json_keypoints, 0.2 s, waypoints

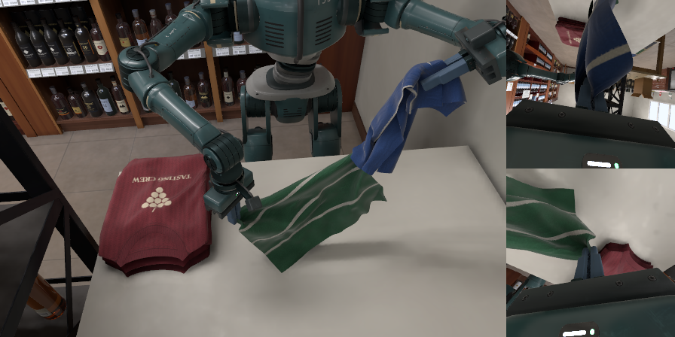R 555 -196 972, 0 0 -100, 77 -64 0, 3. L 508 179 1276, 0 -84 -55, 100 -2 4, 3. Base. Camera 1060 -131 1678, -68 -2 -73, 4 100 -6
{"right": {"points": [554.9, -195.9, 1091.8, 546.1, -188.9, 971.8, 563.4, -203.3, 971.8]}, "left": {"points": [507.2, 279.8, 1341.3, 519.2, 178.9, 1276.3, 496.1, 179.4, 1275.4]}, "base": [0.0, 0.0, 0.000]}

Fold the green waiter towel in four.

{"right": {"points": [554.4, -202.2, 1067.8, 546.7, -196.0, 947.8, 562.1, -208.9, 947.8]}, "left": {"points": [504.2, 283.2, 1353.0, 514.4, 184.0, 1285.4, 494.0, 184.5, 1284.8]}, "base": [0.0, -0.2, 0.000]}
